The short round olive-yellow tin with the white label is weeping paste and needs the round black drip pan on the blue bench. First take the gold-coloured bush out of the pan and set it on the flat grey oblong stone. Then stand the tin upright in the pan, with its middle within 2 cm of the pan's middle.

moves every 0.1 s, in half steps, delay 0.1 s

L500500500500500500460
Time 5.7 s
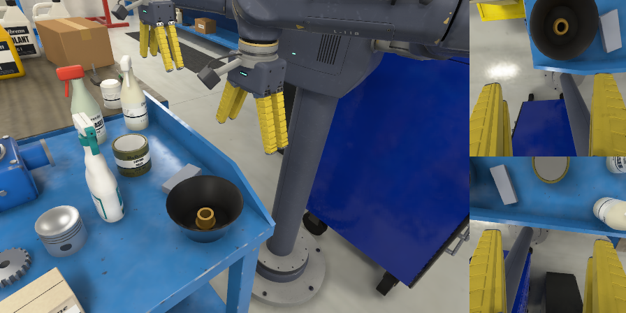C537 R455564435500600500434500575110e417525510 L512572364499600500435500576110e591510327

L490512498500500500460
L474530497500500500460
L456552495500504500500
L444568494500510500500
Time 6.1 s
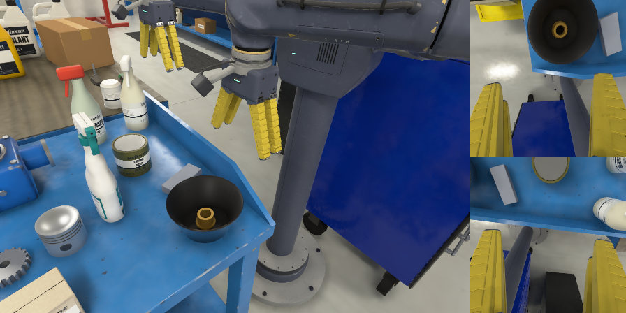C537 R455564435500600500434500575110e417525510 L509576363500600500435500576106e589511327

L440580492500514500460
L440586492500514500467
L446586493498514502500
L454582495498514502500
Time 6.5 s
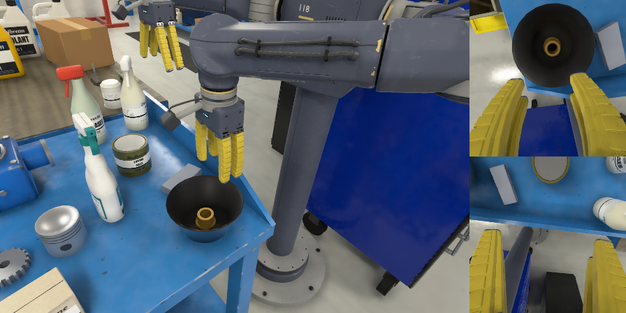C537 R455564435500600500434500575110e417525510 L496593362501600501442500582057e577521330

L468572497498512502500
L482560496500510502500
L492538498
hold
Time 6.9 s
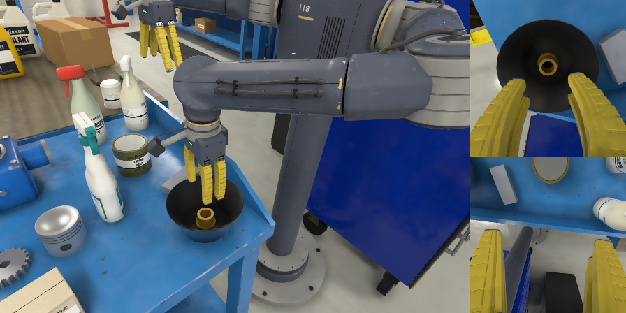C537 R455563435500600500434500575110e417525510 L490608361501600500449500586057e570530332

L500502500
hold
hold
L500512500e500514500
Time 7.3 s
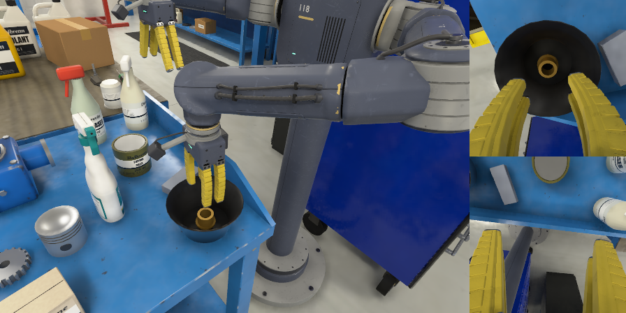C537 R455564435500600500434500575110e417525510 L490608361500600500449500586057e570531332

L500530502e498528500
L502554502
L502570500
L502574500
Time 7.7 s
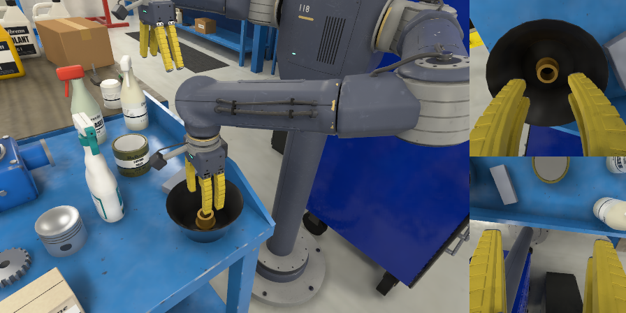C537 R455564435500600500434500575110e417525510 L490617361500600500449500586057e569536333

L500568500
L498550500
L500536500
L500518502
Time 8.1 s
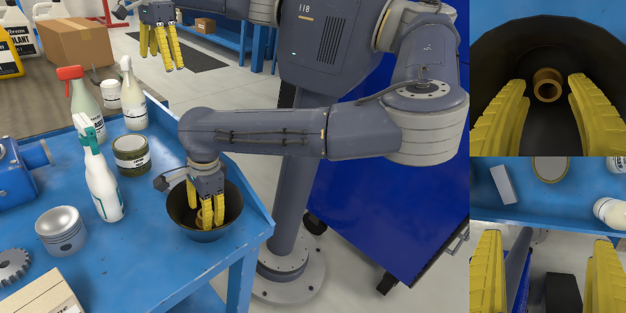C537 R455564435500600500434500575110e417525510 L490629361500600500449500586057e568545334

L500508502
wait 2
L500500500500500500460
L500500500500500500460
L500500500500500500460
hold
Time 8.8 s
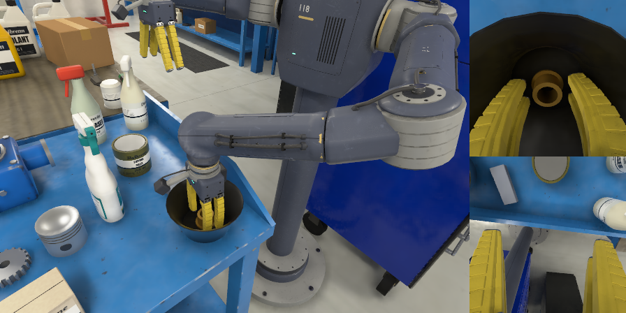C537 R455564435500600500434500575110e417525510 L490631361500600500449500586057e568547334

L500498500500500500460
L500498500500500500460
L500500500500500500467
hold
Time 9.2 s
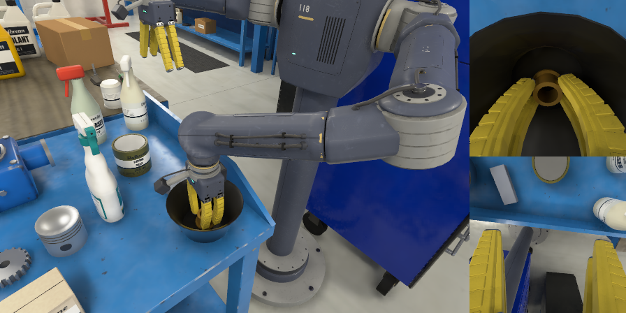C537 R455564435500600500434500575110e417525510 L490631361500600500449500586029e568546334

hold
hold
L500482500
L500460500
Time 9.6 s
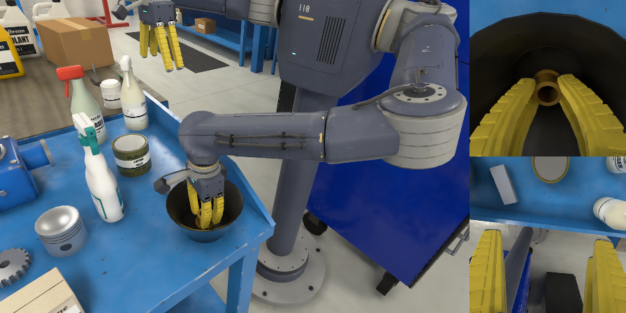C537 R455564435500600500434500575110e417525510 L490631361500600500449500586028e568546334

L500432500
L498418502e504450496
L490410516e492448502
L479416537e476450511
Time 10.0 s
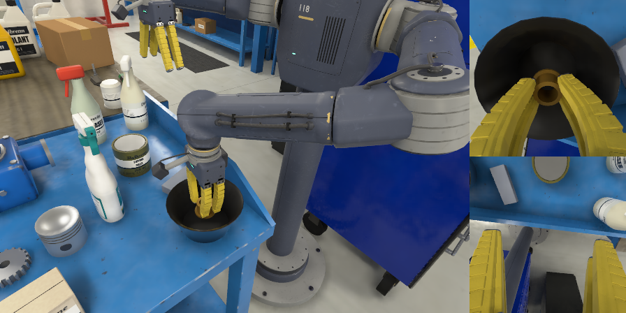C537 R455564435500600500434500575110e417525510 L490619361500600500449500586027e569538333

L466440561e453464525
L454470581e437486536
L448490591
L448498591
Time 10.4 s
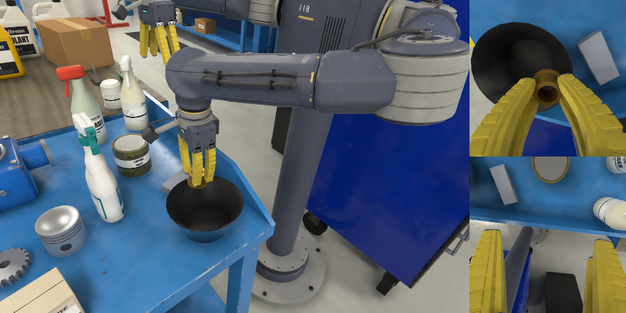C537 R455564435500600500434500575110e417525510 L484606373500600500449500586027e561531337

L450508589
L454522583
L466544559
L481560533e475548525
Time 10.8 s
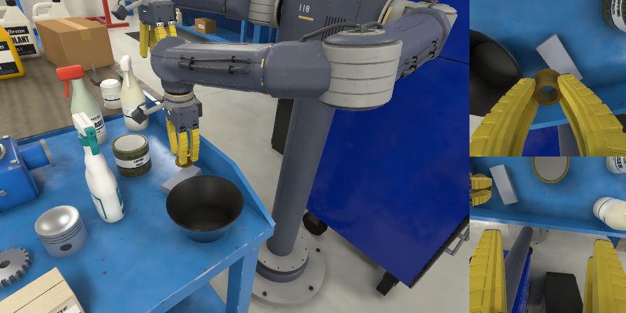C537 R455564435500600500434500575110e417525510 L473608392500600500449500586027e546533348

L494558510e492548510
L498542502
L500522500
hold
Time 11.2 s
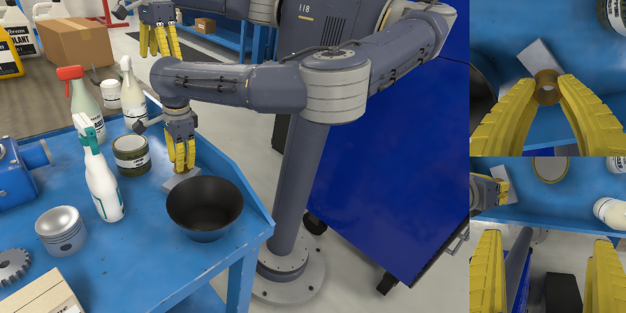C537 R455564435500600500434500575110e417525510 L471619397500600500449500586027e542542352

hold
hold
L498516498
L498532498
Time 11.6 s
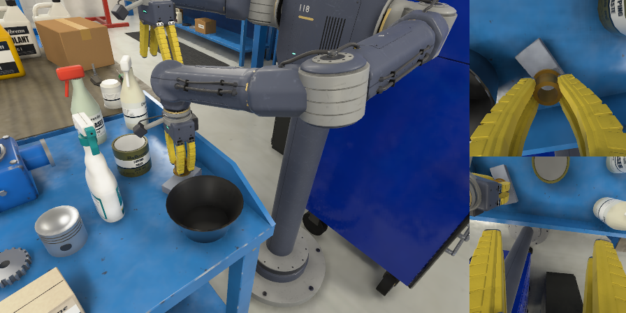C537 R455564435500600500434500575110e417525510 L471620397500600500449500586027e542542352

L498530500
L500516500
hold
hold
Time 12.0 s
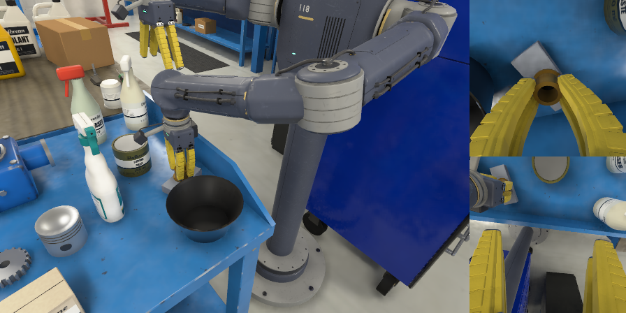C537 R455564435500600500434500575110e417525510 L471625397500600500449500586027e542546353

L500502498500500500531
hold
hold
hold
hold
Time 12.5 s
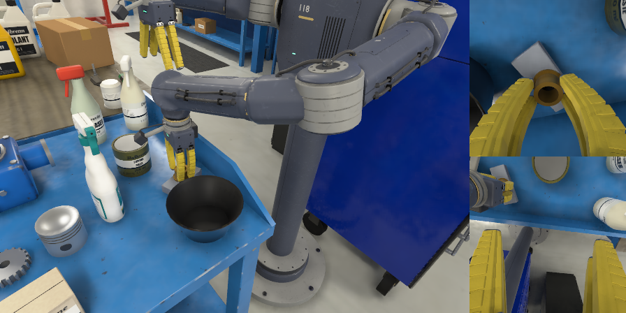C537 R455564435500600500434500575110e417525510 L471626396500600500449500586040e542546353

hold
hold
hold
L500474502
R498502498 L502448500
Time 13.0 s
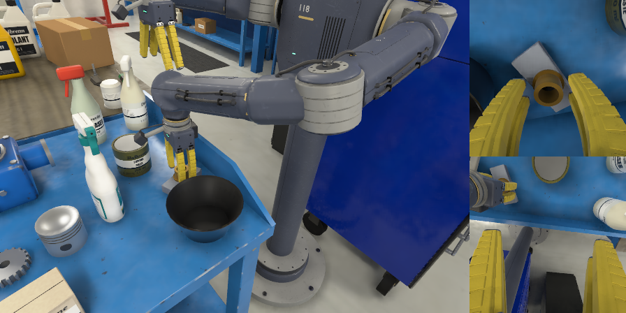C537 R455564435500600500434500575110e417525510 L471626396500600500449500586057e542546353

R486516486 L508422496
R473536473 L518412490e515442482
R459554461 L535414477e533444469
R451564453500498500500 L555426466500500498500e551450459
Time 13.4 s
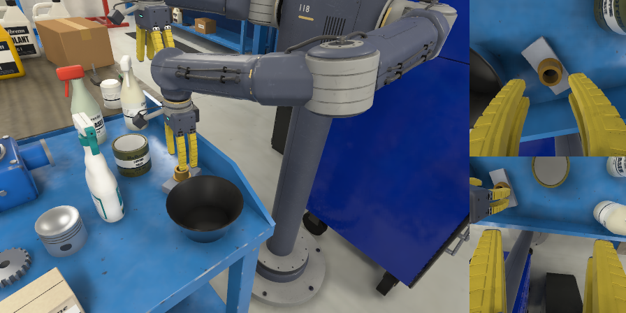C537 R452567432500600500434500575110e416526508 L472611395499600500449500586057e544536350

R449574449 L573448456e567462450
R449578449498498502500 L585468450e579474446
R451582451498496502500 L591480447e587482446
R455584455 L591484447
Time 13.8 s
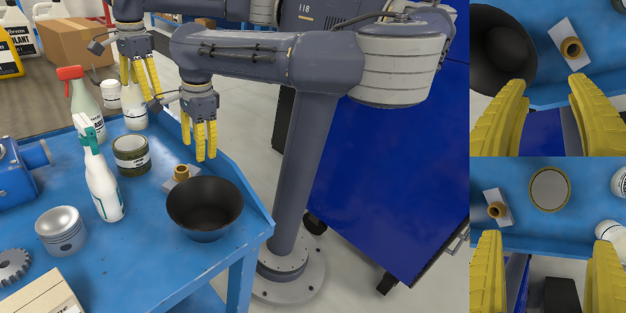C537 R441582422501600500433500575110e416534504 L487599387499600500449500586057e558527339

R463584465 L589486446
R471580473498498502500 L591486445
R484568482 L591484447
R492552490498498502500 L591486445
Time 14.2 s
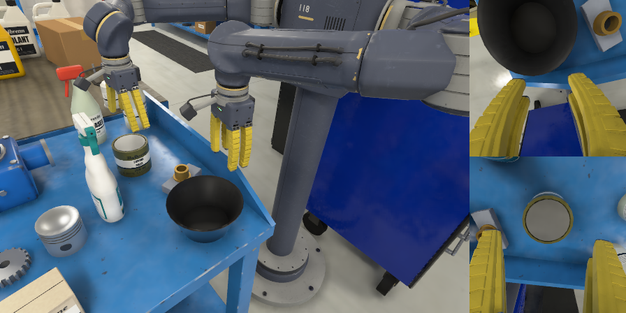C537 R433600414501600501432500573110e417542499 L506596375499600500449500586057e578524329

R496528498 L591484445e605490473
R498510500 L591486447
L589486448
L587486448
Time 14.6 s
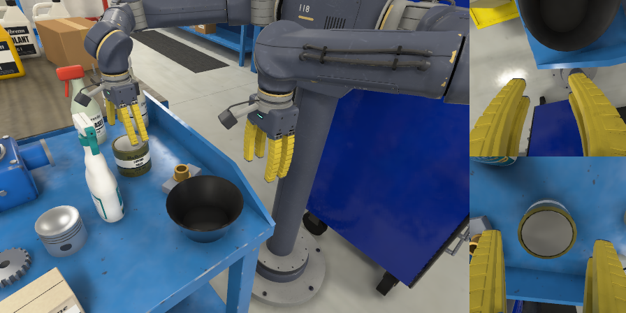C537 R432607413500600500431500573110e417546498 L525592364499600500449500586057e600521323

L577486454
L559490464
R500500500 L531494481
hold
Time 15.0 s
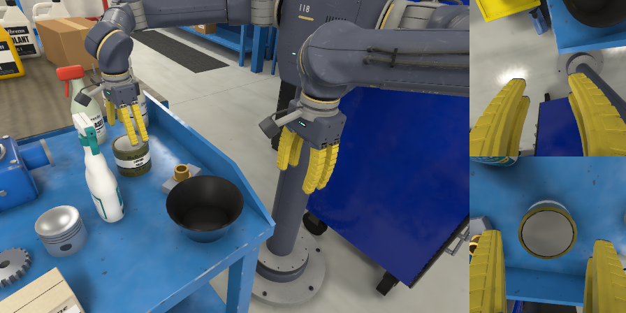C537 R432607413500600500431500573110e417546498 L541589354499600500449500586057e620519322

hold
hold
R500516500
R500534500
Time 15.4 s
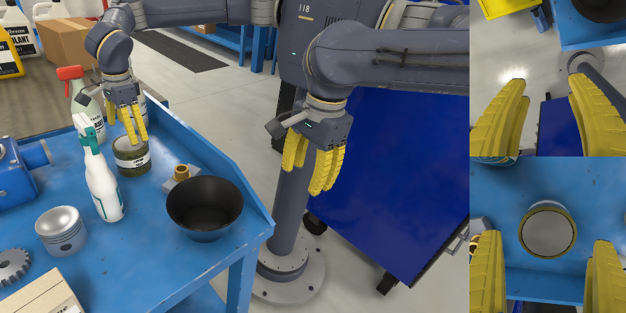C537 R432607413500600500431500573110e417546498 L542589354500600500449500586057e621519322

R500548500
R500548500
R500538500e504528498
R500526500500500500500
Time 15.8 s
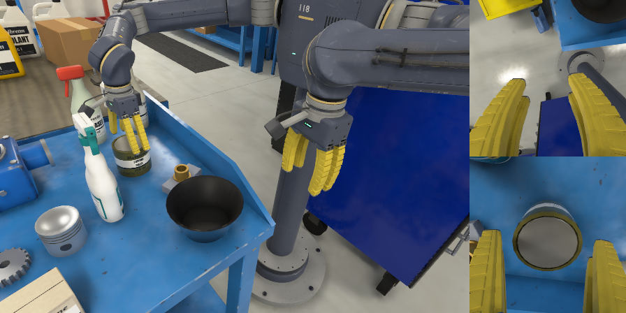C537 R432615413500600500431500573110e418550498 L542589354500600500449500586057e621519322

hold
R500504500
hold
hold
R500500500500500500460
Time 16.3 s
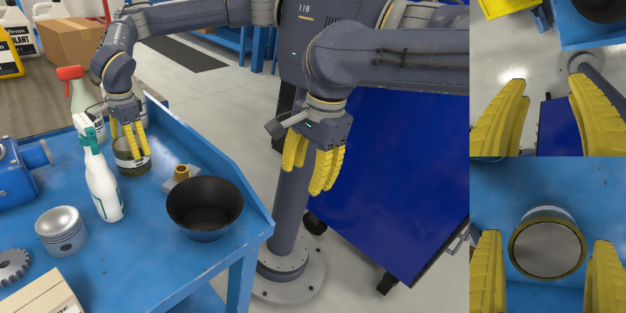C537 R432619413500600500431500573110e418553498 L542589354500600500449500586057e621519322

R500500500500500500460
R500500500500500500460
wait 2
R500500500500500500460
R500500500500500500460
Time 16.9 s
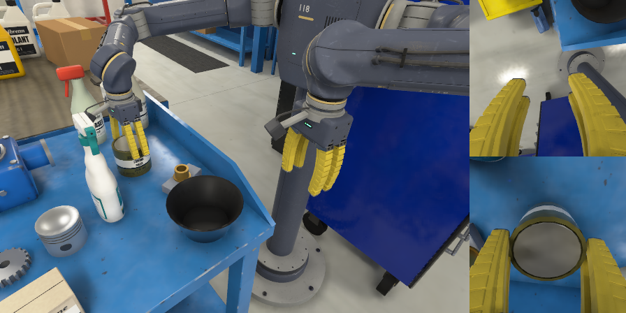C537 R432619413500600500431500573092e418553498 L542589354500600500449500586057e621519322

R500498500500500500490
R500498500500500500490
R500498500500500500490
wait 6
R500496500
hold
hold
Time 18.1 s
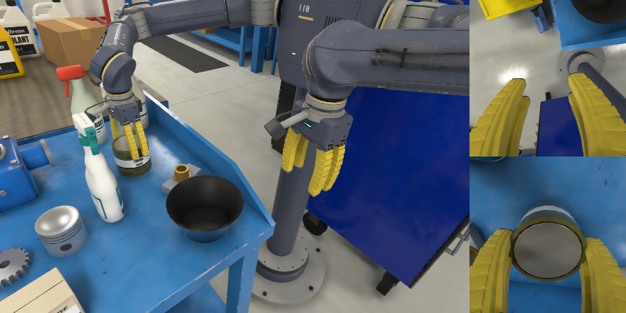C537 R432619413500600500431500573089e418553498 L542589353500600500449500586057e621519322

R500476500
R502452498
R504426494 L502500500
R512408490
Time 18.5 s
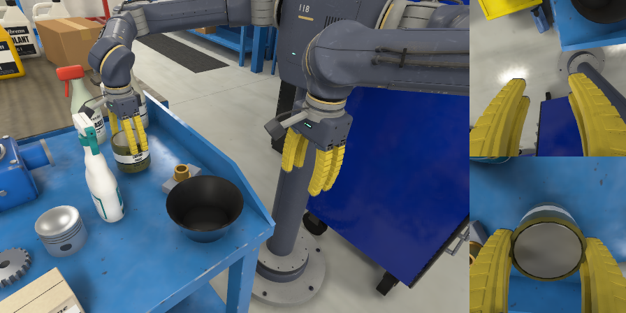C537 R432613413500600500431500573089e418551498 L542589354500600500449500586057e621519322

R525402477
R545410463
R563432446e510474430
R574456434
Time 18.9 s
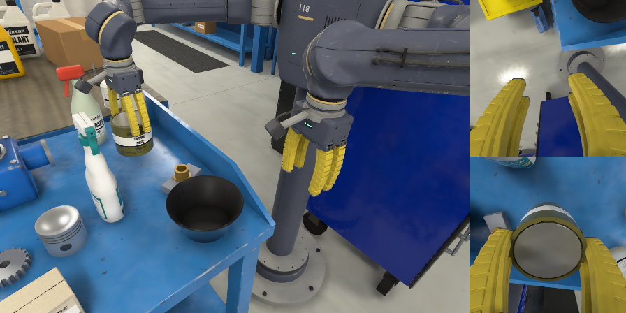C537 R439595407500600500431500573089e418541492 L542589353500600500449500586057e621519322

R580478430
R582490428
R584494428
R584496428e538508409
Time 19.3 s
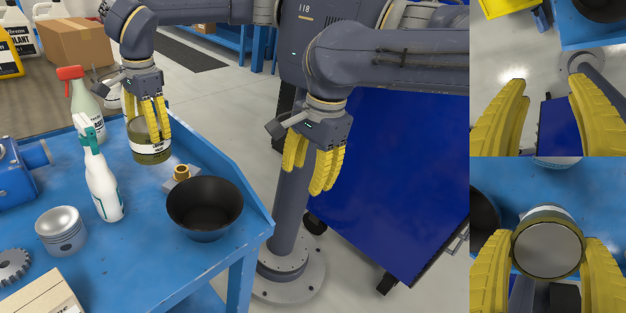C537 R456591392500600500431500573089e422539473 L542589353500600500449500586057e621519322

R584496430
R584496430
R584494428
R582494430e556504414
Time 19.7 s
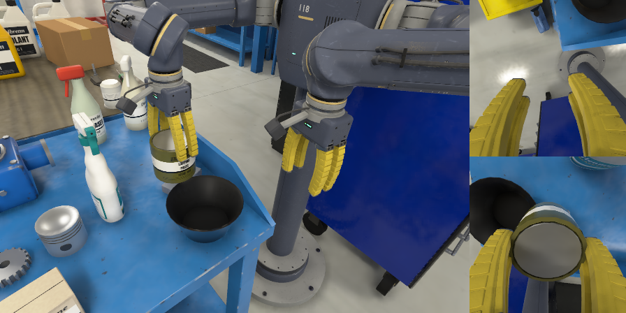C537 R473591376500600501431500573089e430540454 L542589353500600500449500586057e621518322

R574498436
R565502446
R545508461
R527514477
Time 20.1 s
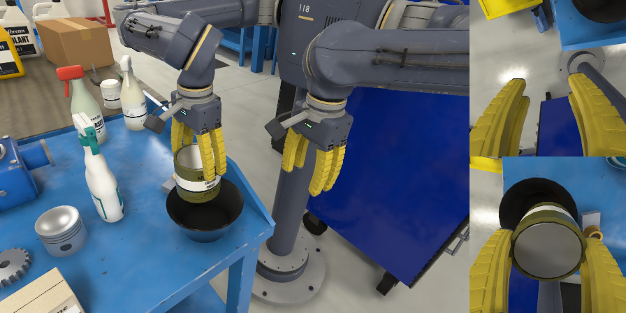C537 R488592363500600501431500573089e442541437 L542589353500600500449500586057e621518322

R512510490
hold
hold
hold
hold
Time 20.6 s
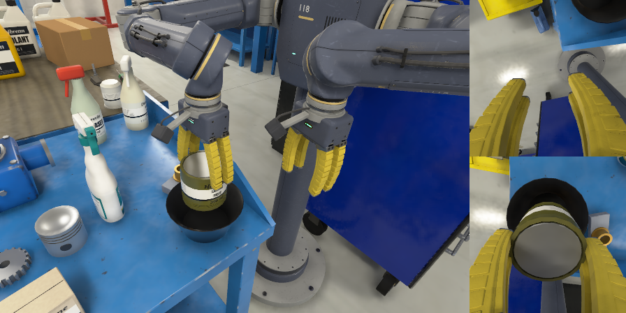C537 R491594361500600500431500573089e445542434 L542589353500600500449500586057e621519322

hold
R500496502
R500498502
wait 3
R500518500
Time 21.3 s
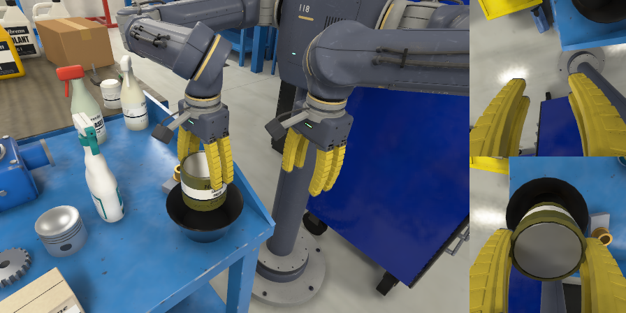C537 R491595361500600500431500573089e445543434 L542589353500600500449500586057e621519322

R500544498
R500570500e506556502
R502580500
R502576502
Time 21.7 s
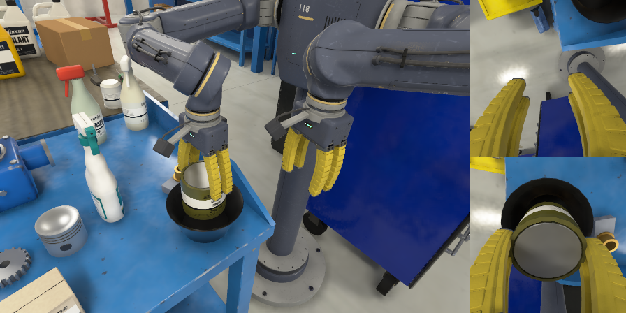C537 R490603361500600500431500573089e445549434 L542589353500600500449500586057e621519322

R500556500
R500534500
R502516500
R502504500
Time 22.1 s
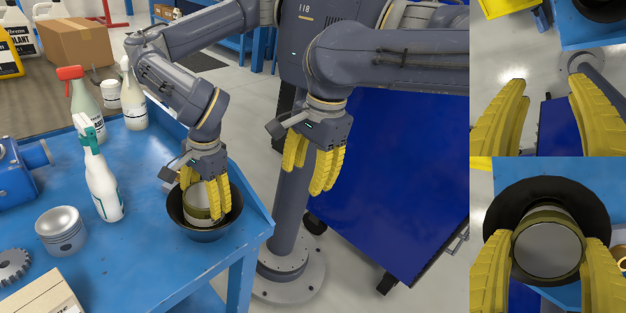C537 R491617361500600500431500573089e447558435 L542589353500600500449500586057e621519322

R500498500
hold
hold
R500496500
hold
hold
hold
R500500500500500500517
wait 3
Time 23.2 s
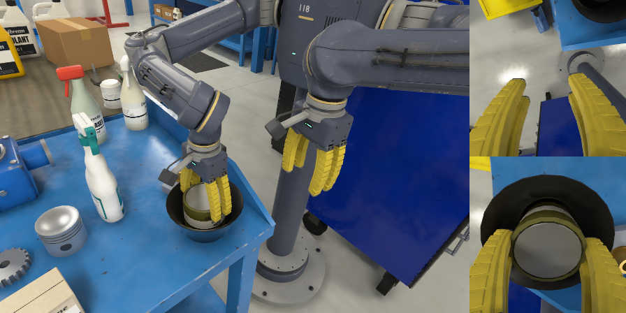C537 R491618361500600500431500573089e447558435 L542589353500600500449500586057e621519322

hold
hold
hold
hold
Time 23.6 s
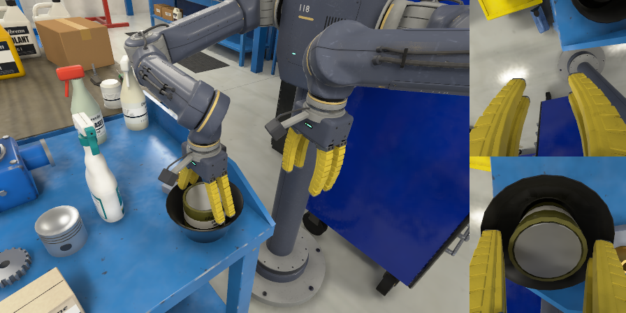C537 R491618361500600500431500573110e447558435 L542589353500600500449500586057e621519322

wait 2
R500482500
R500460500
R500438500
R500426500
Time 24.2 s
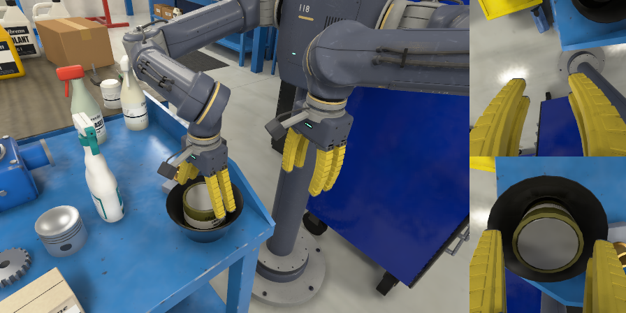C537 R491613361500600500431500573110e446556435 L542589353500600500449500586057e621519322

R500416500e496448494
R500416500e498448494
R500426500e498450494
R500442500e500458496
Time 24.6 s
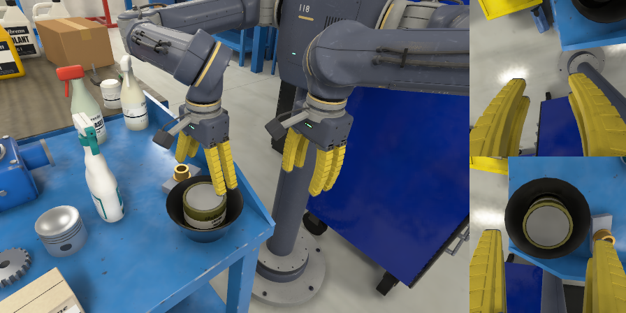C537 R491595361500600500431500573110e445545434 L542589353500600500449500586057e621519322

R500468500e500478498
hold
hold
hold
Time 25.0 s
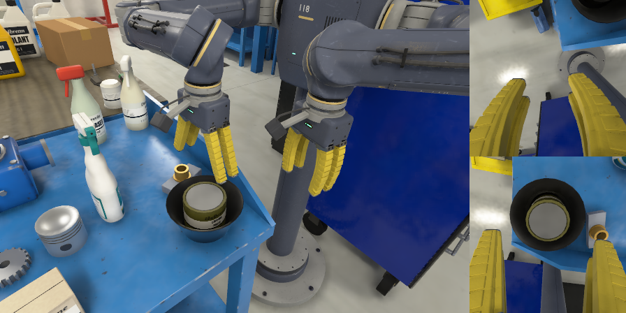C537 R491589361500600500431500573110e445539434 L542589353500600500449500586057e621519322

hold
hold
hold
hold
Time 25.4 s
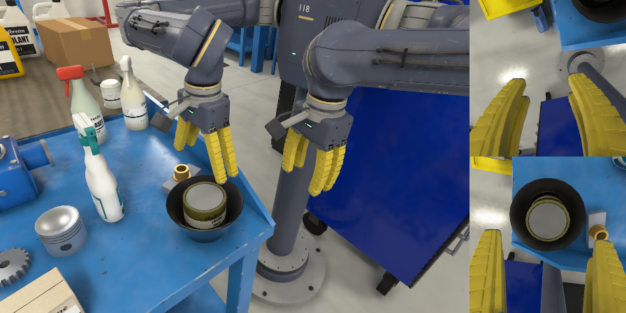C537 R491589361500600500431500573110e445539434 L542589353500600500449500586057e621519322

hold
hold
hold
hold
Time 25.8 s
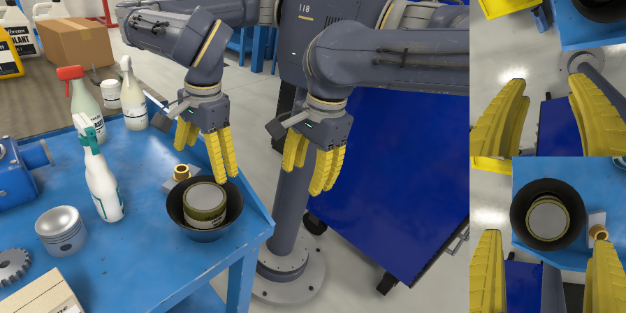C537 R491589361500600500431500573110e445539434 L542589353500600500449500586057e621519322

done
